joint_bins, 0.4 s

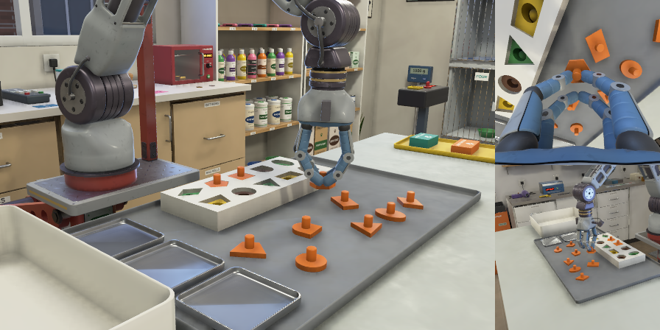R joints -11 27 103 0 50 -21, 831 103 75, 0 0 -100, 85 53 0, 9, tips 18 -13 146, 18 12 146, -18 7 144, -18 -5 144. Torso joints 356. Base. Camera 1270 -583 318, -64 72 -27, 74 67 1

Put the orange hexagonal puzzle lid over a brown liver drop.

97 111 157 128 116 167 0 128 128 128 128 128 128 128 128 128 128 128 128 128 128 128 128
